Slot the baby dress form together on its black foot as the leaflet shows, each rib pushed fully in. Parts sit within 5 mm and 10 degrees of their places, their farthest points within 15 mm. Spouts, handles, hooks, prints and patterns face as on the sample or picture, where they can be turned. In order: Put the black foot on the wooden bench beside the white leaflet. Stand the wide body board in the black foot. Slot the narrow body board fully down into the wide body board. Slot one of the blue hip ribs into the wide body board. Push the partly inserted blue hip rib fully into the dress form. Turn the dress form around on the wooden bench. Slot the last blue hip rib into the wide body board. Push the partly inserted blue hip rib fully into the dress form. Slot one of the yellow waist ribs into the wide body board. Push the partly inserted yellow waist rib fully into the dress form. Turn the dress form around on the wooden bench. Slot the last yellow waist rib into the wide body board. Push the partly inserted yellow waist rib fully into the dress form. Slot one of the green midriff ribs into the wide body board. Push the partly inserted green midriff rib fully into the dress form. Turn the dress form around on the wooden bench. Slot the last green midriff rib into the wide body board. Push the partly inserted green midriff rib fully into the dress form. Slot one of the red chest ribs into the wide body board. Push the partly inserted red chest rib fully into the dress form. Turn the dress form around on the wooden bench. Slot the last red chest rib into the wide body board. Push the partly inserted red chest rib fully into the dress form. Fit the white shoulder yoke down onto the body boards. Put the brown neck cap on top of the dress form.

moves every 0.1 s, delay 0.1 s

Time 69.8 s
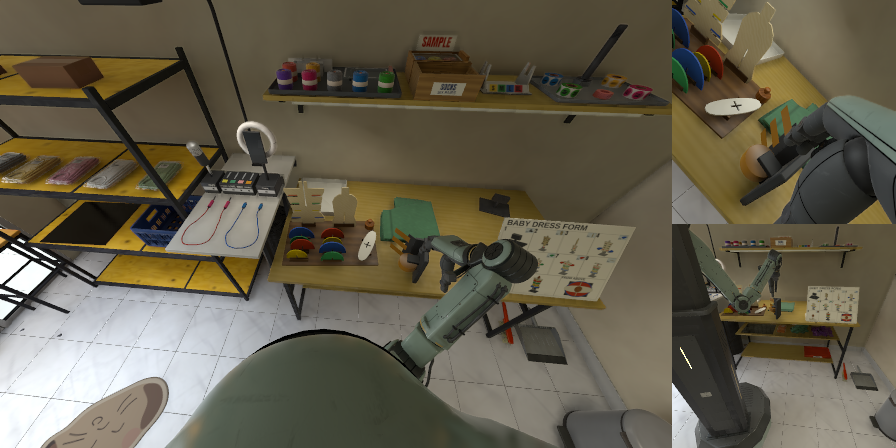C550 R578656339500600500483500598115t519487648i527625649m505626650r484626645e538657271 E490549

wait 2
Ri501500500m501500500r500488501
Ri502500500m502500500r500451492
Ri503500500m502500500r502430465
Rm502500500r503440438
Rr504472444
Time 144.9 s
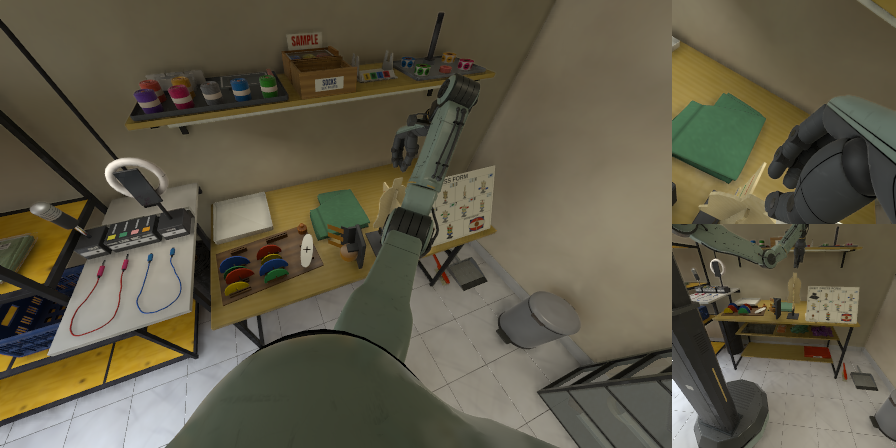C550 R556612410501598482474518595009t519542648i531570650m508571649r487548579e540601329 E490549

R497508496496498493500t500504500i500496500m500496500
R498504498i500496500m500496500
R500501499499500499500t500504500i500495500m500496500
Rt500504500i500495500m500496500
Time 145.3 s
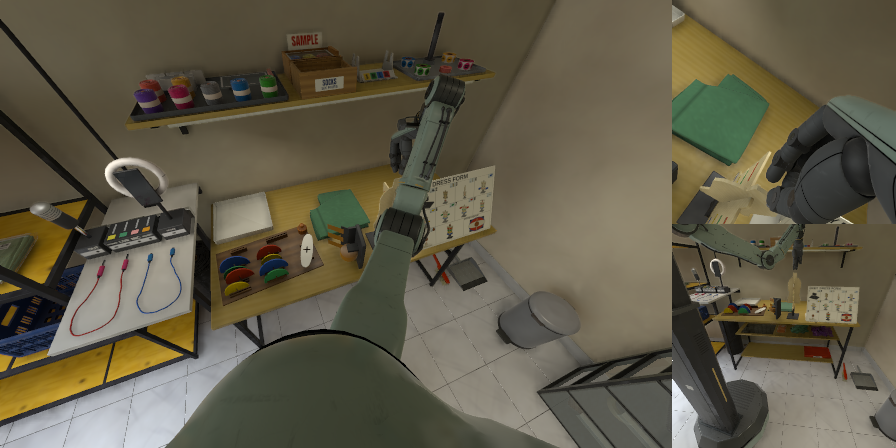C550 R556614409506598479474522594000t519546648i531565650m508566649r487548579e537602330 E490549

Rt500504500m500496500
Rt500502500i500499500m500499500
Rt501507498i499496499m499497499r500500499
R500503500t502518493i498490496m499492496r500500497
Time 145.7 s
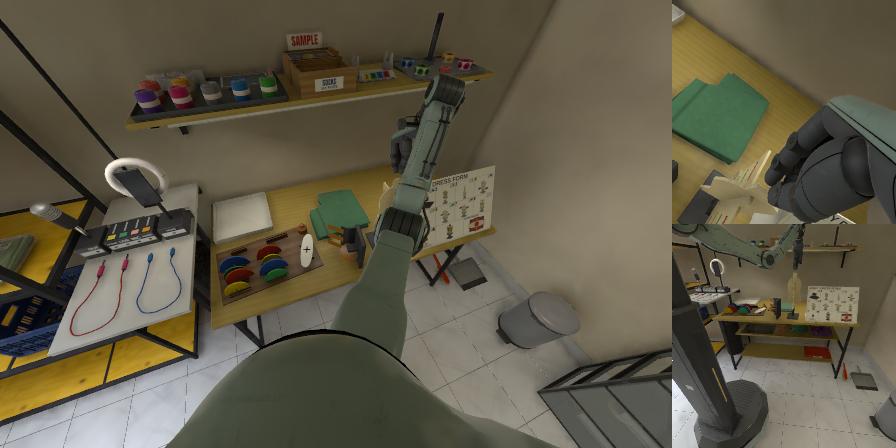C550 R556614409506598479474522594000t519549648i531562650m508563649r487548579e537602330 E490549

R501512500t504528487i496485494m498486493r500500496
R501518500t503523490i497488495m499489495
R500518500t502515494i498492497m500494497r500500497
R500516499t501506497i500496498m501499499r500500497
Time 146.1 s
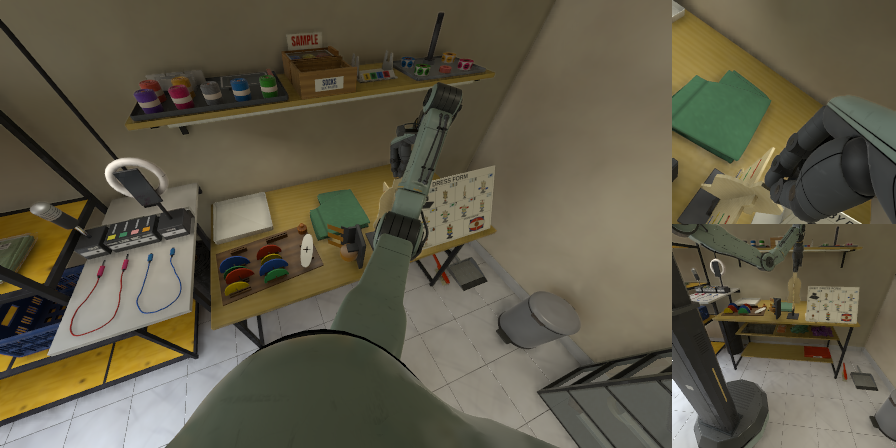C550 R556620409506598479474522594000t519552647i531560650m507559648r487548575e537606329 E490549

R499516499t500499500i500501500m500504502r500500497
R499521499t500502499i500499500m500503502r500501497
R500523500
R501524500t500504499i499497499m501502502r500501501
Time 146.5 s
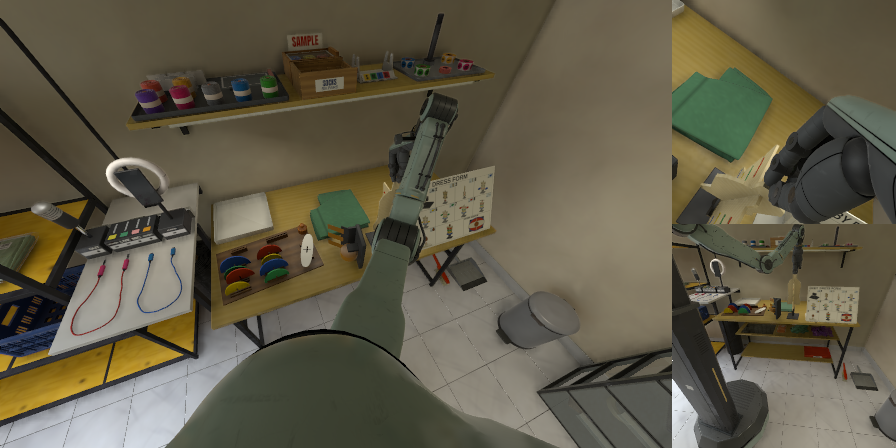C549 R556625409506598479474522594000t520550648i531561650m507558647r487549571e536609328 E490549

R501523500t501505499r500500503
R500523499
R500522499r500500502
R500522499t500505499
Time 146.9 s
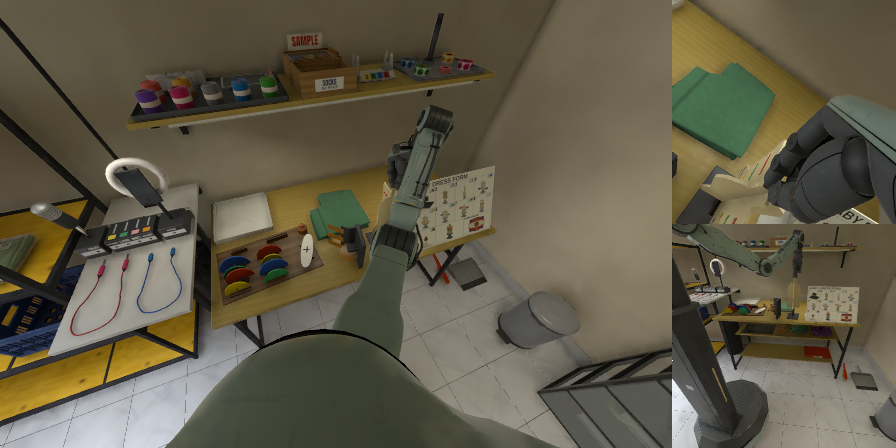C549 R556631409507598480474521594000t520550648i531561650m508558647r487549574e536613327 E490549

R500526499r500500501
R500530499
hold
R502526500
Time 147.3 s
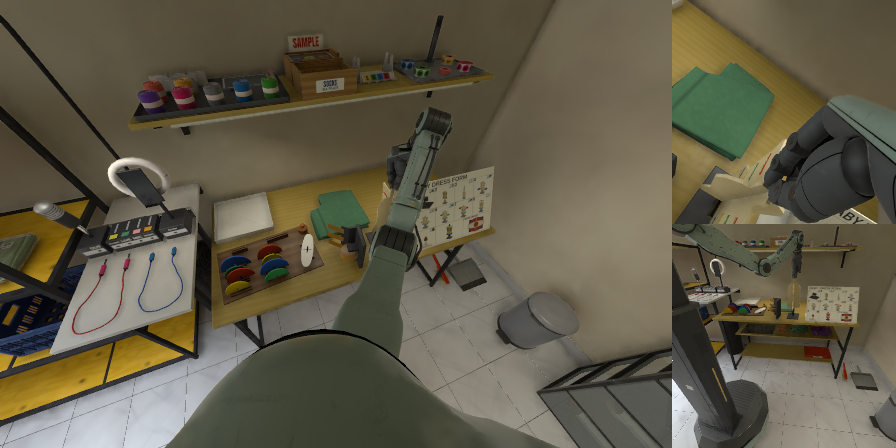C549 R556631411507598480474521594000t520551648i531562650m508559647r487549575e536613328 E490549

R502518500
R502508500
R502499499
R501490499
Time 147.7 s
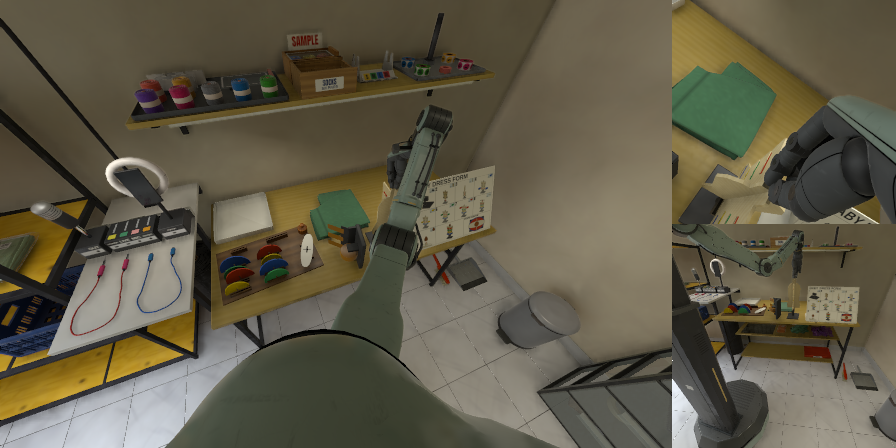C550 R556630409506597478474523594000t520550648i531562650m508560648r487549575e535612326 E490549

R500481499
R500480499t500505498m500498499
R500490499t500506498i499496498
Rt500507497i499495498
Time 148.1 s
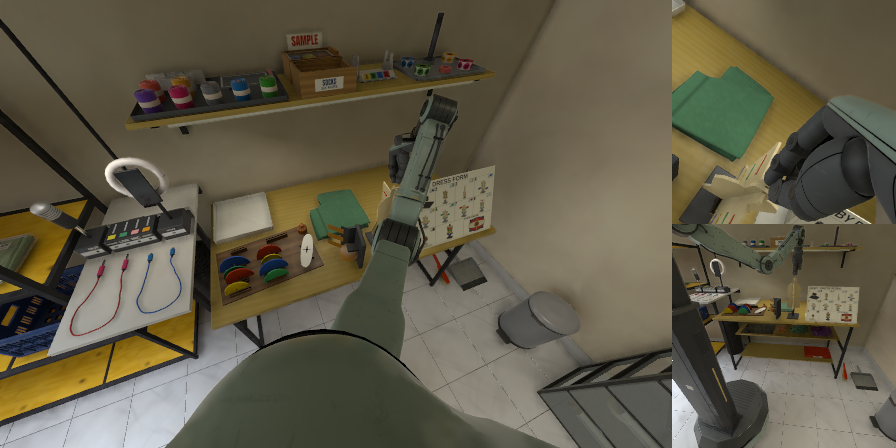C549 R556624409506598479474522594000t520551648i531562650m508561649r487549575e537609328 E490549

Rt500508497i498495498m500497499r500500499
Rt501509497i498494498
Rt500503499i499497499m500499500r500500497
Rt500501500i500498499m500501500r500501497
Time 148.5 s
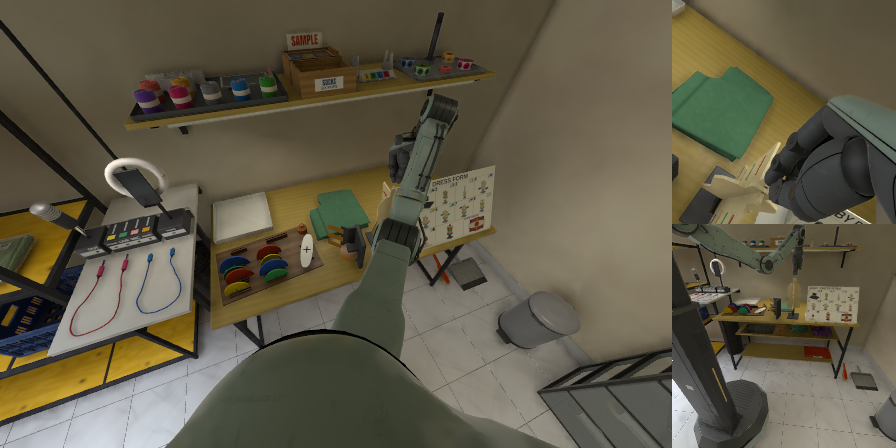C550 R556624408506598479474522594000t520551648i531562650m508561649r487549574e536609328 E490549

R499495500t499500499
R499486500t499501499r500500499
R491482503501499501500i499499500r500500501
R475486508503499503500
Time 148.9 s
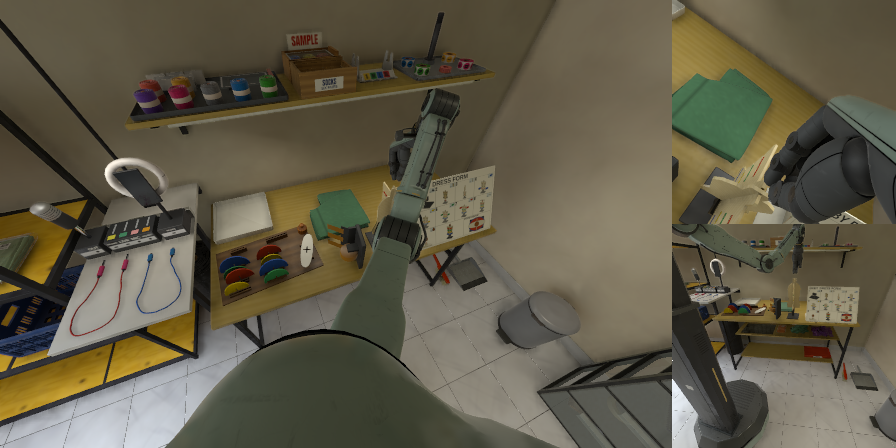C550 R553619409505598480473521594000t520550647i531562650m508561649r487550572e536606329 E490549

R461496510504500505500r500500501
R453508506503500506500
R450517500502499506500i500498499
R450520496501499505500
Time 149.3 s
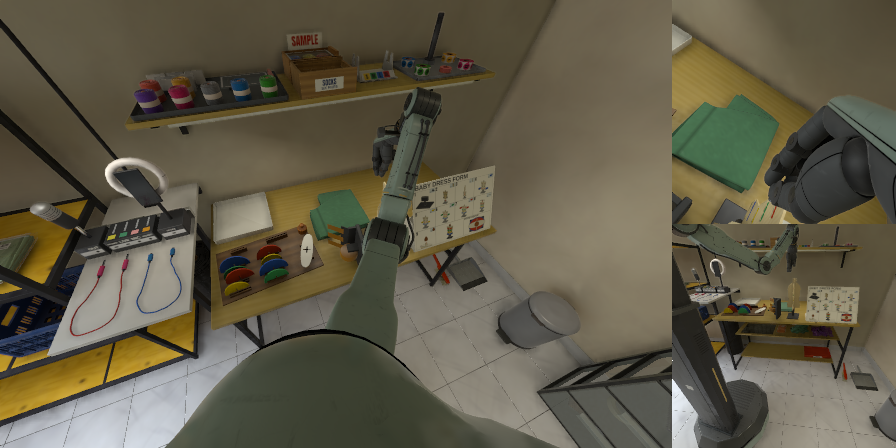C550 R535622412498599484471515595000t520550647i531562650m508561649r487550573e528613329 E490549

R451520494500499505500t500501500i500499500m500501501r500499501
R451521493500498505500t500497501i500503500m500505501r500499503
R451521492500498505500t500492501i501508500m500509501r500499506
R451521491499499506500t500490501i499507500m500510501r500499506
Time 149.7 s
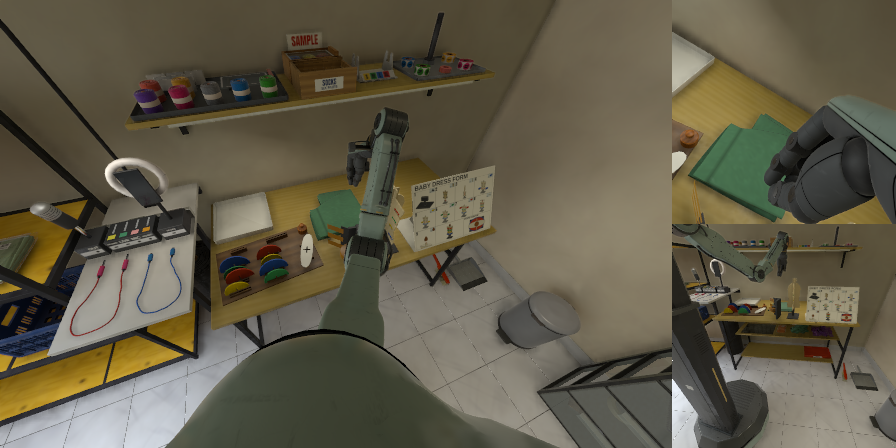C550 R513631409491598484468512594000t520547648i531564650m508566649r487549576e517624325 E490549

R451521491499499506500i500508500
R452521490500499505500m500503500
R452520489500499505500i500503500
R452520488500499505500
